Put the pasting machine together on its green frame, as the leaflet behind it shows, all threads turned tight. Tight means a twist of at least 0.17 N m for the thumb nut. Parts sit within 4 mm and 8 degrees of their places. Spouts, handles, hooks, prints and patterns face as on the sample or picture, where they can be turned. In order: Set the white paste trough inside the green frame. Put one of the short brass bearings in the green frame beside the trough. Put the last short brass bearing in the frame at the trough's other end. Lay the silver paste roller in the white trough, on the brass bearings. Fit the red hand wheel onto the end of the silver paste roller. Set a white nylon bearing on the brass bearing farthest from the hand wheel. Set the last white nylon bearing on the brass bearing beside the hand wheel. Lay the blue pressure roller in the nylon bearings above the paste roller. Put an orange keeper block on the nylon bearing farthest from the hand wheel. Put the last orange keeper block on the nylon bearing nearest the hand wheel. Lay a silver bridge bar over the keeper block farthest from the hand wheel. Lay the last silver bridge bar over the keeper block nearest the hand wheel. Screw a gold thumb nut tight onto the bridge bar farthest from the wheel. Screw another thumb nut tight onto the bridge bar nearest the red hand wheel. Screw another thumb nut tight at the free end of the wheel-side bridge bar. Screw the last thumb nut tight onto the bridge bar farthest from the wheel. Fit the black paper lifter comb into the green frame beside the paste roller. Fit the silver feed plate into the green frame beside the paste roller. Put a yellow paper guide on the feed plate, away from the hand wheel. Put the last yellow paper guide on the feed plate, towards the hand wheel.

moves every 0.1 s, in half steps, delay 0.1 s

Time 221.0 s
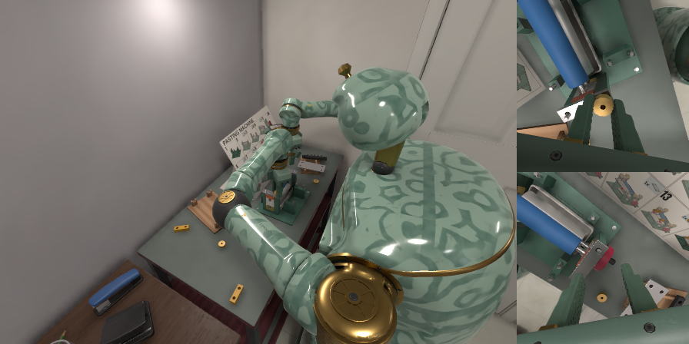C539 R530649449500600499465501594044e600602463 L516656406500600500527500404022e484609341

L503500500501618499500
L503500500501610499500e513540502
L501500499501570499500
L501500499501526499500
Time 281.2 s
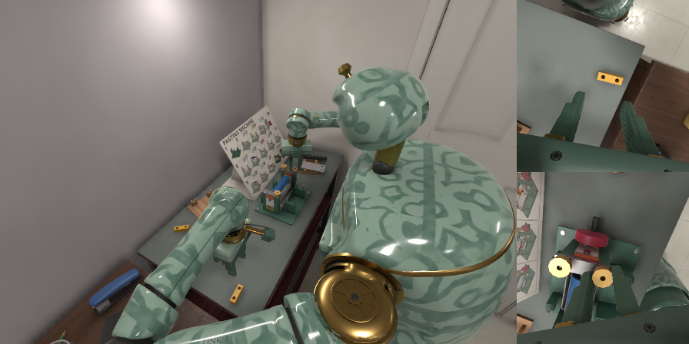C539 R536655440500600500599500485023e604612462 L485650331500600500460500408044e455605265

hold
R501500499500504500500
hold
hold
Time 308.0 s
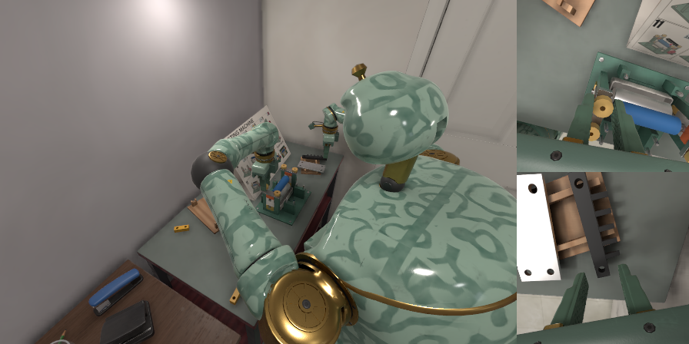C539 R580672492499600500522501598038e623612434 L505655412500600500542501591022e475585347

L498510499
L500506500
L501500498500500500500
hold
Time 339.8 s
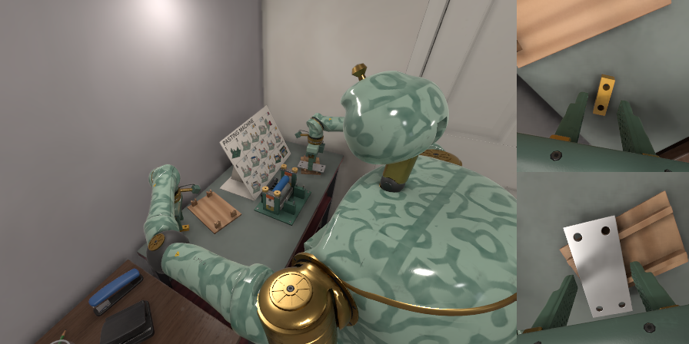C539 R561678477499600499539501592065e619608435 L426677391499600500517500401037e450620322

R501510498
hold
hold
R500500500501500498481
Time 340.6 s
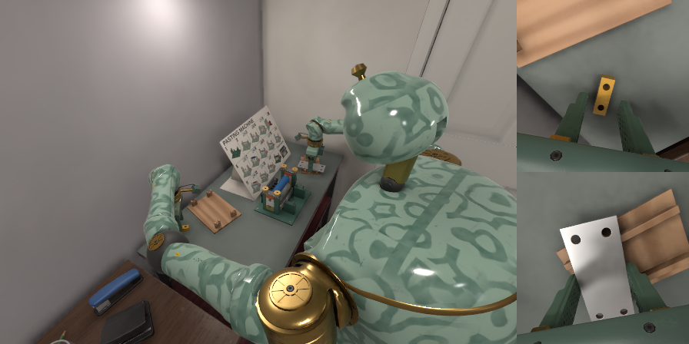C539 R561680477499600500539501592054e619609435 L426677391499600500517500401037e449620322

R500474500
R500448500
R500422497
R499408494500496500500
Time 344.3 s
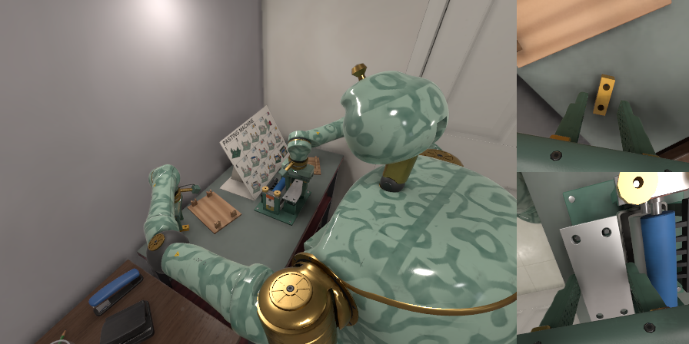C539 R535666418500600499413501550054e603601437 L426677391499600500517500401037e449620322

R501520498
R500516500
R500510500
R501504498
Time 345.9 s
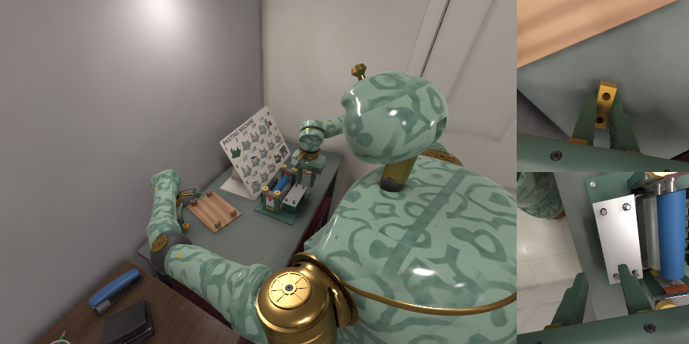C539 R546654418499600499412500548037e613596437 L426681390499600500517500401016e451622322

R592452497500494497500 L503400500
R589462497498494499500 L506404499500502500500
R584474498 L516420503500504500500
R568494498500498497500 L543438507500508500500
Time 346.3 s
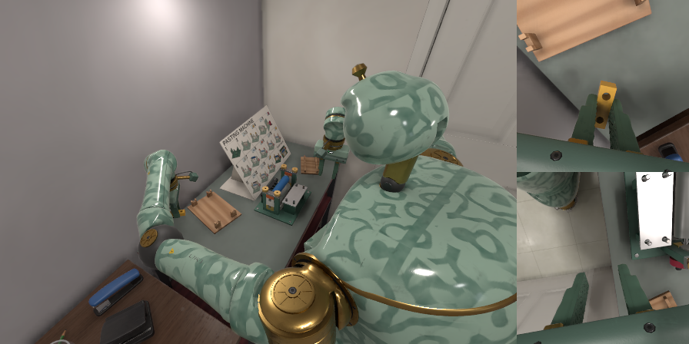C539 R565645417499600499410500544037e633592431 L427662391499600500516500401016e447614321

R550510499500498497500 L572452512498512499500
R528522500 L593468515498516499500
R513524500500498500500 L607480517498518499500
R503516500 L611488518500520497500
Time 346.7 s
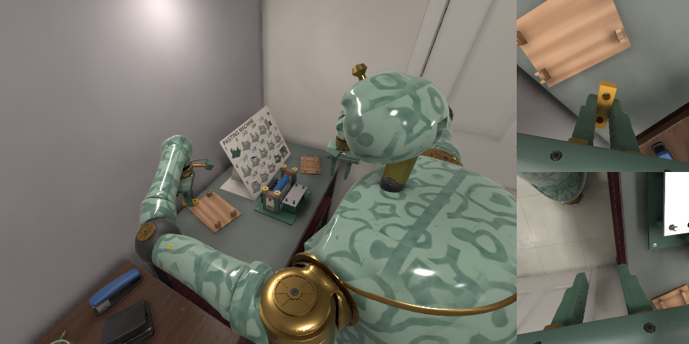C539 R573648417500600499410501543037e645595426 L443652393499600500506500400016e447610321

R501504498 L613490519500522497500
L615492520501524498500
L613492519500524500500
L611492518500524500500
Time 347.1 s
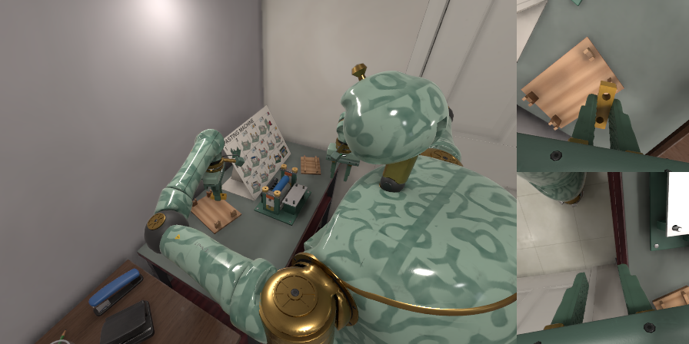C539 R574649417500600499409500542037e645595426 L467650397499600501489500401016e450608326

L611492518498524499500
L610490519500524497500
L611490518501524498500
L611492518500522500500
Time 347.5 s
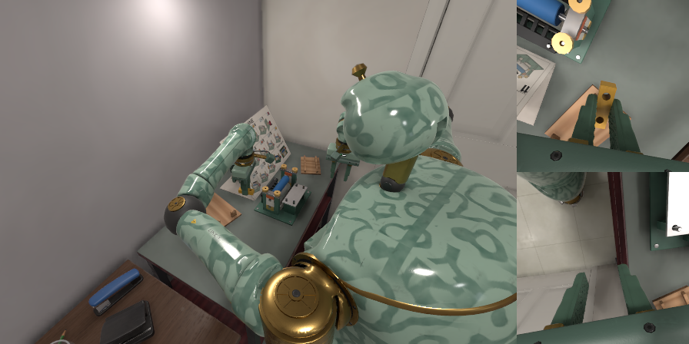C539 R574649417500600499409500542037e645595426 L491648401500600500472500404016e458606336

L610492519500520500500
L610496519501520498500
L607502517501518498500
L591516514500514500500e565518534
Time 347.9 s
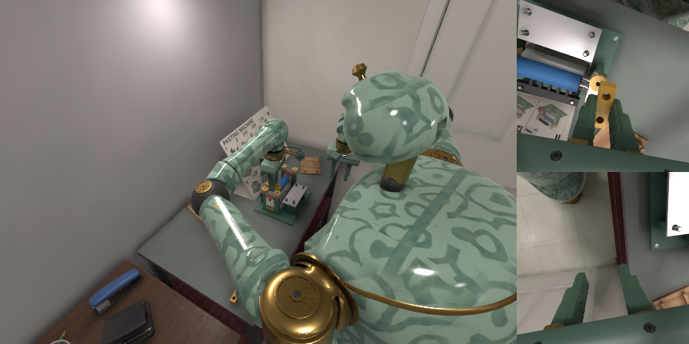C539 R574649417500600499409500542037e645595426 L515648405500600500457500410016e471605346

L572530512500512500500
L543548507501508498500
L519560502
L504554501501502498500
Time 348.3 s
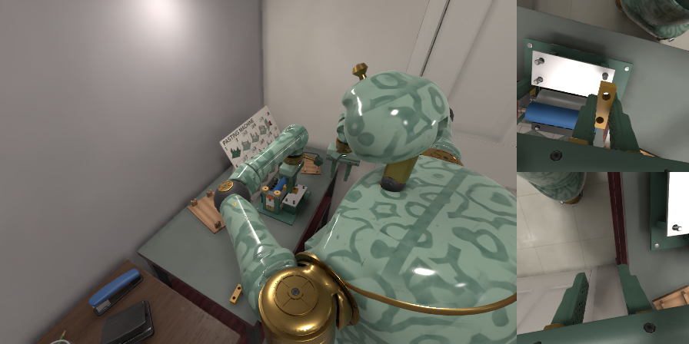C539 R574649417500600499409500542037e645595426 L529656407500600500450500413016e483610352

L501540498
L500520497
hold
hold
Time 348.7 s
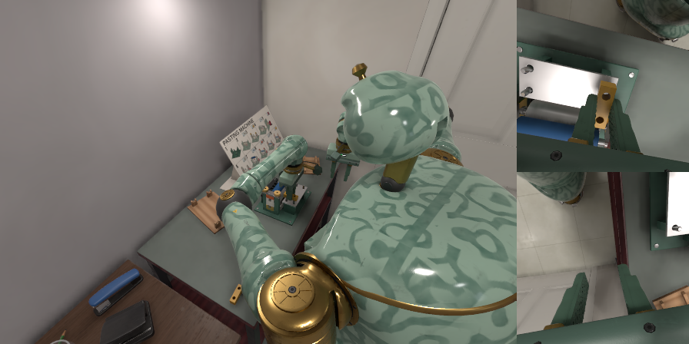C539 R574649417500600499409500542037e645595426 L529663407500600500450501414016e483616351

L500504500502500501500
L498508499
L498514499
L498516499
L501516498
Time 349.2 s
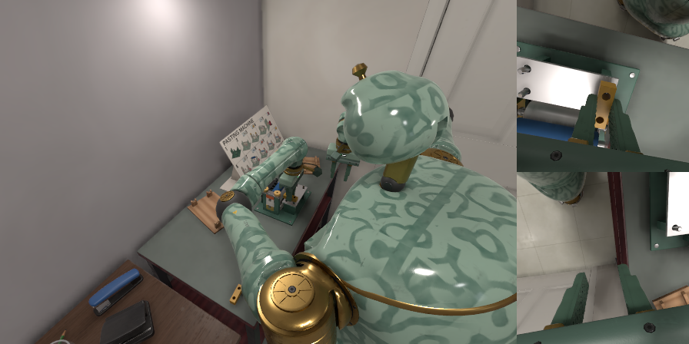C539 R574649417500600499409500542037e645595426 L529665407500600501450501414016e483618350

L500512500
L500510500
L501508498
hold
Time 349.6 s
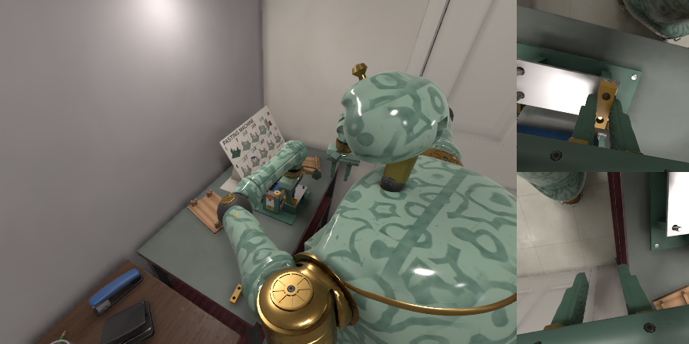C539 R574649417500600499409500542037e645595426 L529668407500600501450501414016e484620350

hold
L500498500
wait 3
L501500498500500500510
L500500500500500500508
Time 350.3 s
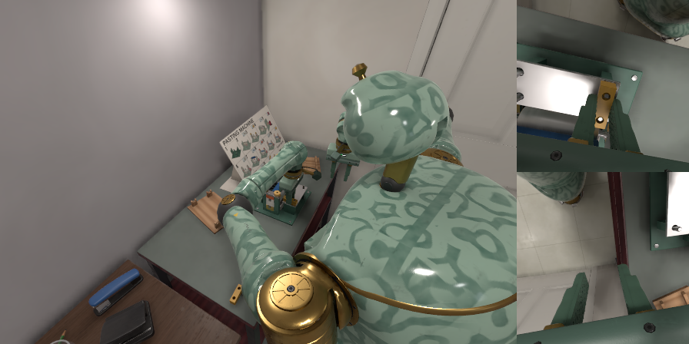C539 R574649417500600499409500542037e645595426 L529668407500600501450501414016e484620350

hold
hold
R500492497 L501490498
R498476496 L501472498
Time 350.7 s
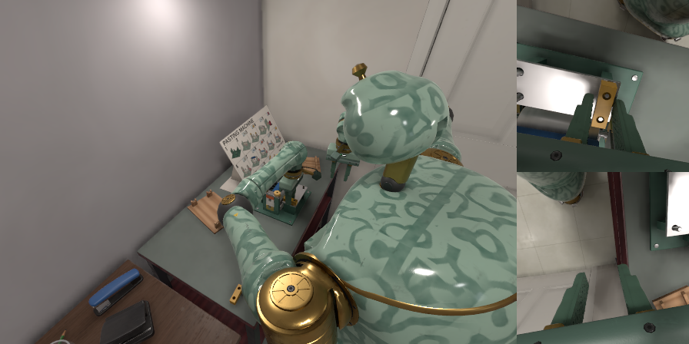C539 R574649417500600499409500542037e645595426 L529668408500600501450501414024e484620350

R490464487 L498454496500498500500
R474466472497500500500 L492442494500496500500
R454476455496500502500 L477440487500492500540
R436494439496500502500 L454446471500486500540
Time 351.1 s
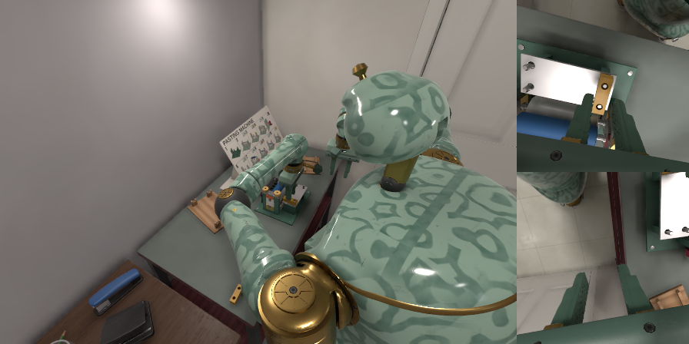C539 R571643414500600498409500542037e642593427 L528659407500600501451501413024e482614351

R425508427495500503500 L431458458500482500540
R423516423493500502500 L416470448498478499517
R425520424492500504500 L411478444497476500500
R424522426493500505500 L411484444499474502500e425486437
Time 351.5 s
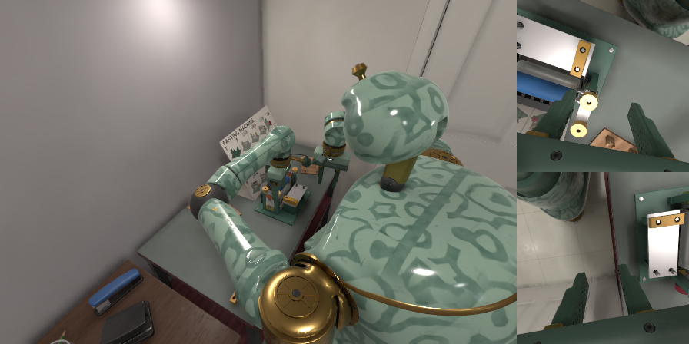C539 R556644400499600495409501542037e621592435 L515650399500600501462501407064e468606344

R424522426493500505500 L410488443500472500500e429492432
R422522425492500504500e389518498 L408488442498470499500e434488429
R423522423491500505500 L410488443497470500500e441486427
R425522424491500505500 L410488443497470500500
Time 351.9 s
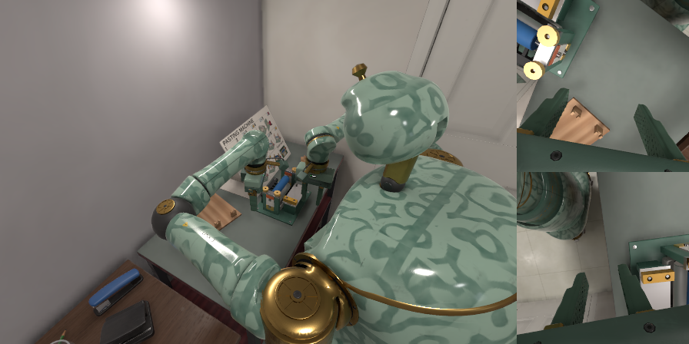C539 R540649384497599490409501542037e597595436 L495647387500600501482501402080e452603329

R425522424491500505500 L410488443499470502500
R422522425493500505500 L410486443500470500500
R422522425493500505500 L411486444500472500500
R424522426492500507500 L411488444498472499500
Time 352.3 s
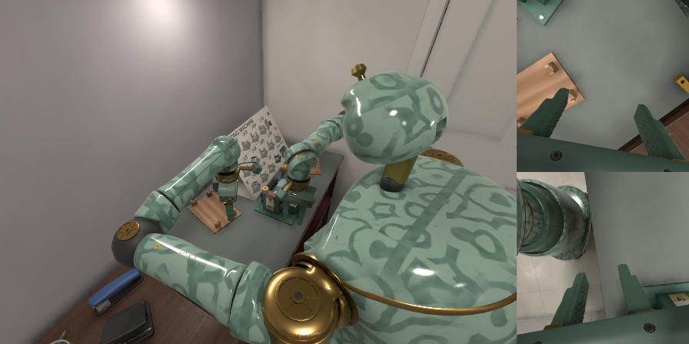C539 R524654368495599485409502542037e574601431 L476644375499600501505501400080e441600312

R424522426491500505500 L411492444497474500500
R422522427493500505500 L412496447499476502500
R424524426493500505500 L419506451500480500500
R424524426493502505500 L436520459500484500500
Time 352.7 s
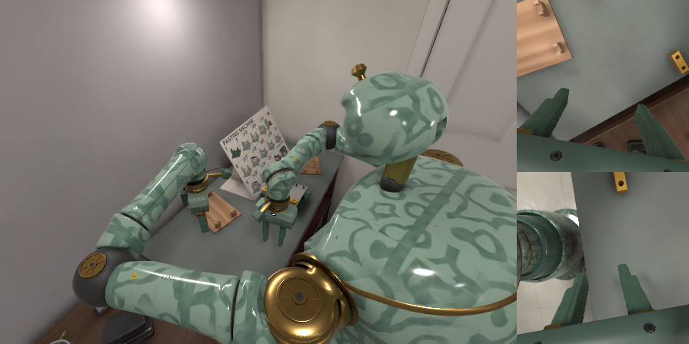C539 R507659353492598480409501542037e556606420 L456643364499600500524500403080e436599294

R424526429493502505500 L454528471499488502500
R425530430493500505500 L476530486499492502500
R432538435493500505500e457538429 L492526494
R444546448496500505500e469542439 L500514497e501516498
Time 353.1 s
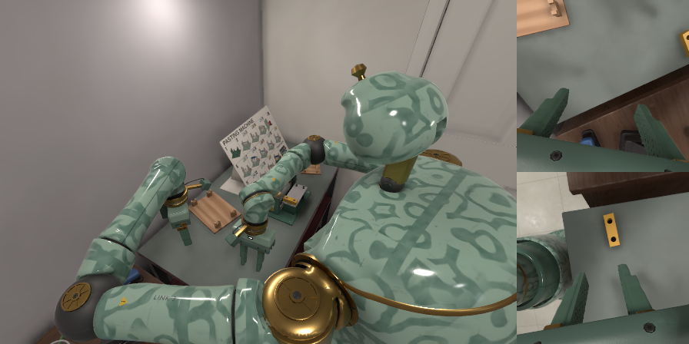C539 R491664337490596475409502542037e543611405 L445648357500600500533500406080e435602286

R460548463496500505500
R478544482
R491532495 L502498501
hold
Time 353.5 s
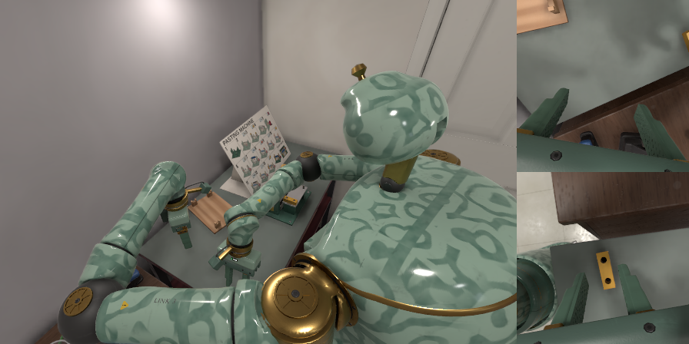C539 R482674328488595472409501542037e538619395 L445650357499600500534500406080e435604285

hold
hold
hold
R502516501
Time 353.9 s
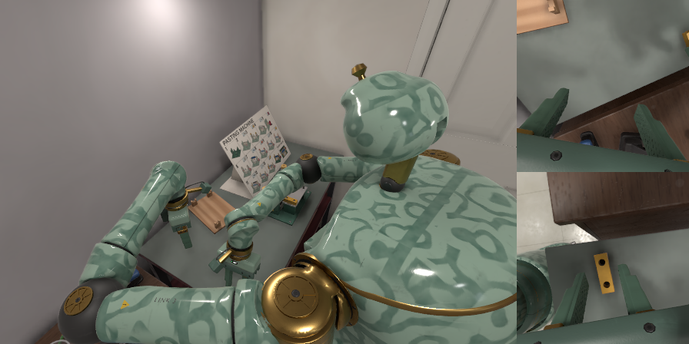C539 R481676328488595472409501542037e539620395 L445650357499600500534500406080e435604285

R502532501500502500500
R500534500
R500524500
R503512500
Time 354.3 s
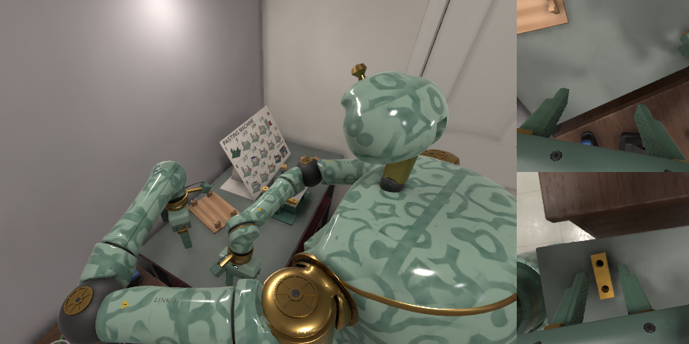C539 R481682328488595472410501543037e539623394 L445650357499600500534500406080e435604286

hold
hold
R500500500500500500472
hold
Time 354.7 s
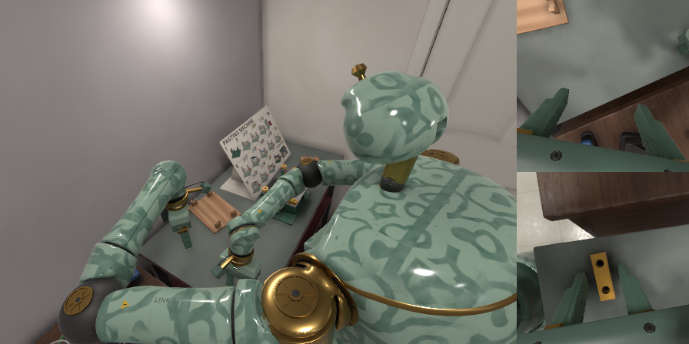C539 R482683328488595472410501543037e540624394 L445650357499600500534500406080e435604286

R501498498
hold
R501494498
R500478500500500500493
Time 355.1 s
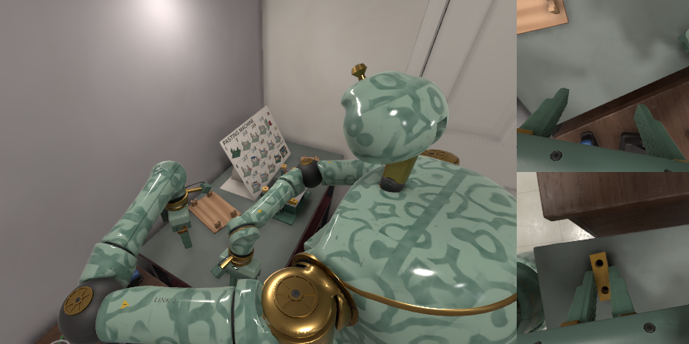C539 R482683328488595472410501543016e539624394 L445650357499600500534500406080e435604286

R500454500
R500426500
R501406498
R503406500500502500500
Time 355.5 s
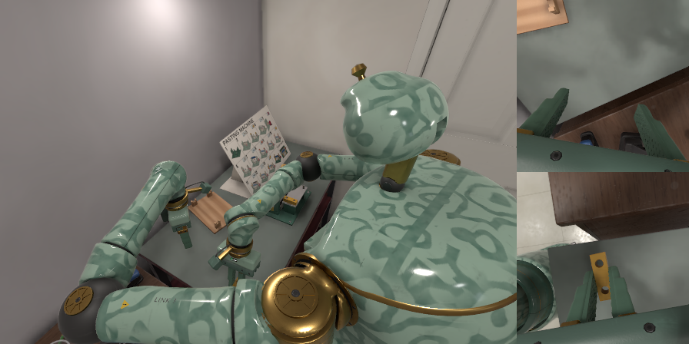C539 R481671328487595472410501543016e538618395 L445650357499600500534500406080e435604286

R503416503500504500500
R511432519500510500500
R522448536500516500500e521480538
R536464560498524499500
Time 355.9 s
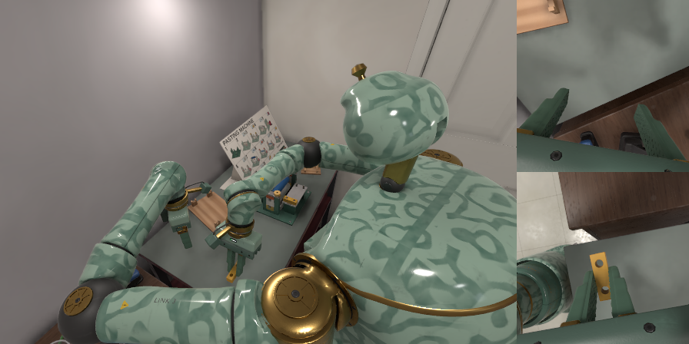C539 R483654331485595473412500548016e538607399 L445650357499600500534500406080e435604286

R546476580498532499500
R551488587501536498500
R550496584501536498500
R547500579501536498500
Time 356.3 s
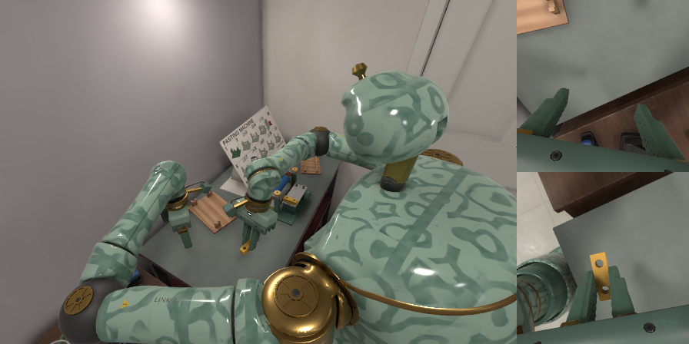C539 R493649348479595477426500568016e549606413 L445650357499600500534500406080e435604285

R545502578501536498500
R544502576501536498500
R544500573500538500500e567510541
R543500571500538500500
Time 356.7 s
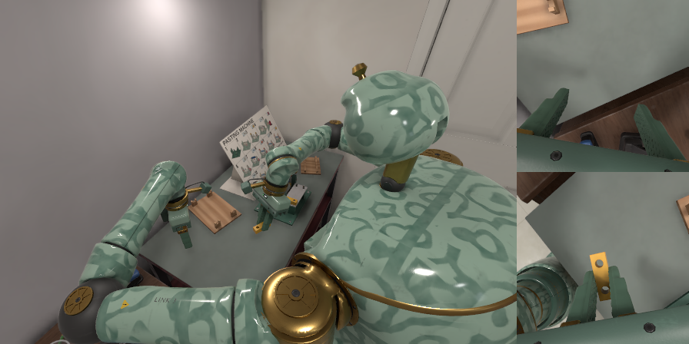C539 R502649364474595483447500585016e563607425 L445650357499600500534500406080e435604285

R542500569501536498500
R540500571501536498500
R542500569500536500500
R542500569500536500500
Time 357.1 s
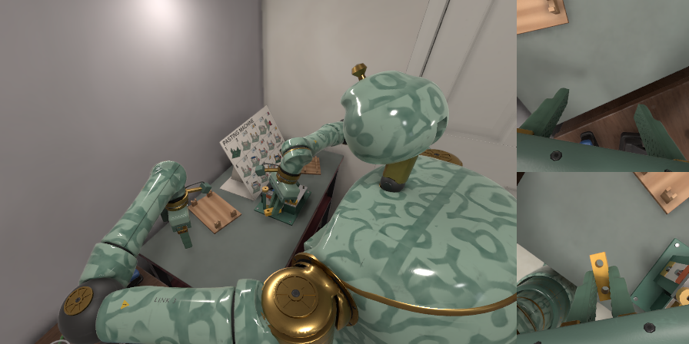C539 R511649380470595491473500596016e578608432 L445650357499600500534500406080e435604285

R542500569501538498500
R542500572501538498500
R544498573501536498500
R545498575500536500500
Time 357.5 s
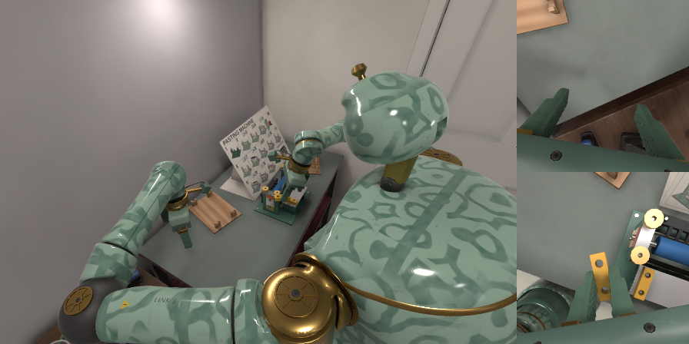C539 R520649395469595500501500600016e594608436 L445650357499600500534500406080e435604285

R547500576500536500500
R549502580501536498500
R552504583501536498500
R553512584500536500500
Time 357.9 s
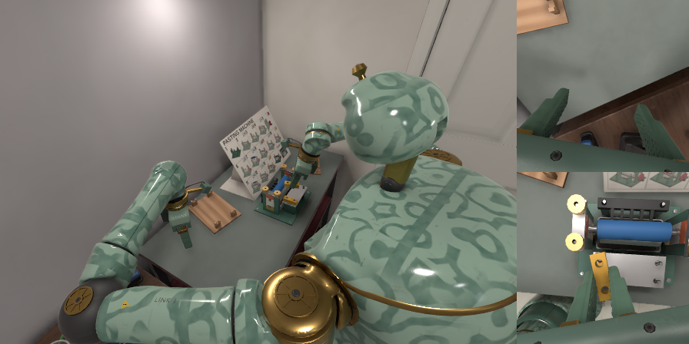C539 R531650412470595508527501596016e610607437 L445650357499600500534500406080e435604285

R550522581500532500500
R538534561501526498500
R524542537503518500500
R510542516502510501500
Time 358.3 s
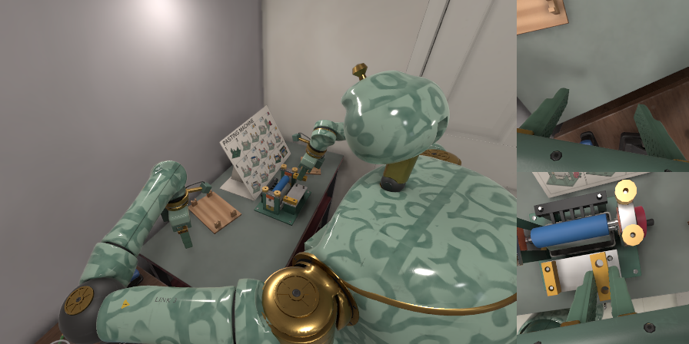C539 R540655427473595514548501588016e624608434 L445650357499600500534500406080e435604285

R503534505
R500518500
hold
hold
